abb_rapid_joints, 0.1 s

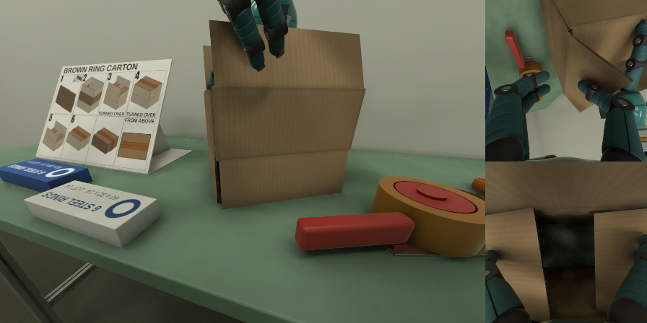R joints 118 55 -84 95 -86 79 -30, 557 -104 181, 28 2 -96, 9 -100 0, 126, tips 0 -102 125, 12 102 129, -12 103 128. L joints 94 43 -45 124 -106 82 96, 416 -58 234, 34 -55 -77, 93 9 35, 43, tips 0 27 144, 12 -33 147, -12 -33 147. Torso joints 447. Base. Head -8 22. Camera 196 -12 176, 92 -13 -37, -14 -99 0
T_ROB_R: MoveAbsJ [117.6,55.4,-84.3,95.0,-86.2,79.0,-29.7], vmax, fine, tool0;
T_ROB_R: g_MoveTo 126.1;
T_ROB_R: Set_thumb [0.0,-102.4,125.1];
T_ROB_R: Set_index [11.5,102.2,128.8];
T_ROB_R: Set_middle [-11.5,103.1,127.9];
T_ROB_L: MoveAbsJ [93.9,43.4,-44.6,123.9,-105.5,82.2,96.5], vmax, fine, tool0;
T_ROB_L: g_MoveTo 42.6;
T_ROB_L: Set_thumb [0.0,26.8,143.7];
T_ROB_L: Set_index [11.5,-33.1,146.7];
T_ROB_L: Set_middle [-11.5,-32.7,146.8];
Set_torso [447.2];
Set_base [0.0,0.0,0.0];
Set_head [-7.9,22.0];

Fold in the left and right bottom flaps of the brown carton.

T_ROB_R: MoveAbsJ [117.2,55.7,-84.5,95.6,-86.2,78.6,-29.3], vmax, fine, tool0;
T_ROB_R: Set_thumb [0.0,-109.4,117.5];
T_ROB_R: Set_index [11.5,102.4,128.9];
T_ROB_R: Set_middle [-11.5,104.4,125.6];
T_ROB_L: MoveAbsJ [91.0,43.5,-47.0,124.0,-110.9,80.2,94.7], vmax, fine, tool0;
T_ROB_L: g_MoveTo 53.1;
T_ROB_L: Set_thumb [0.0,37.7,146.1];
T_ROB_L: Set_index [11.5,-33.3,146.9];
T_ROB_L: Set_middle [-11.5,-33.0,146.8];
Set_torso [446.3];
Set_base [0.0,0.1,0.0];
